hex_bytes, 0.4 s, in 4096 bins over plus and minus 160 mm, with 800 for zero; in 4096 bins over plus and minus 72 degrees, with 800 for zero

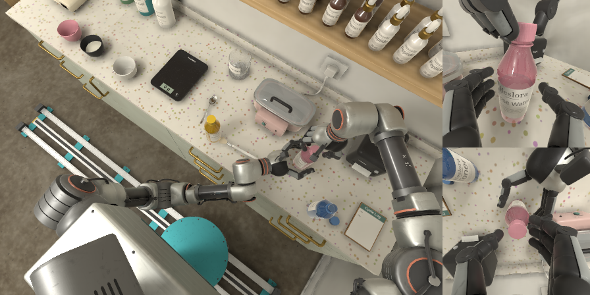R 294 763 233, 0 100 0, -78 0 62, 44, tips 0 -32 145, 23 30 147, 0 30 147, -23 29 147. L 283 857 228, 95 18 24, 24 0 -97, 78, tips 0 49 145, 23 -47 147, 0 -46 147, -23 -47 147. Base. Camera 938, -2 95 30, 100 2 0

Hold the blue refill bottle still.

84E6B261D800800679A6A80080080080080080080080080080080D80680D88A5427C97FE80A613800800800800800800800800800800800800800800800
